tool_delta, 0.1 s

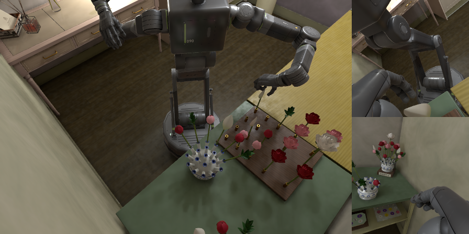R -283 672 901, 46 86 -23, -3 -25 -97, 96, tips 15 -12 123, 21 106 124, 4 106 125, -13 107 122, -28 104 102. L 416 882 739, 0 100 0, 68 0 -74, 43, tips 15 -17 124, 23 -76 125, 6 -76 125, -10 -40 65, -21 -39 59. Base. Camera 1092, -3 83 55, 100 3 0

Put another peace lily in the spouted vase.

R500500500 L500500510500500500493t500497500i500505500m500505500r500500500l500500500 B500500500
